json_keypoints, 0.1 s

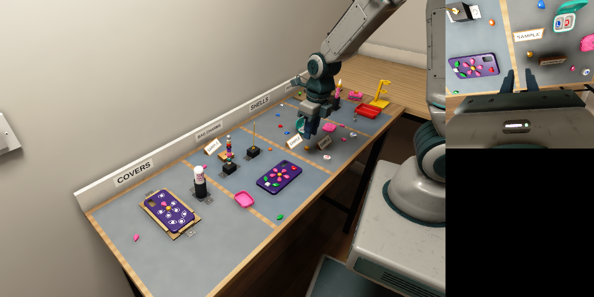R 377 -113 94, 1 1 -100, -29 -96 -1, 24. Base. Camera 205 657 611, 44 -66 -61, -85 -53 -4
{"arm": {"points": [375.9, -113.7, 213.9, 383.1, -91.8, 94.1, 370.6, -133.9, 93.7]}, "base": [0.0, 0.0, 0.000]}

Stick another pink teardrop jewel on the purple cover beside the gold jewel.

{"arm": {"points": [342.7, -169.8, 205.6, 349.7, -148.9, 85.6, 336.9, -190.9, 85.6]}}
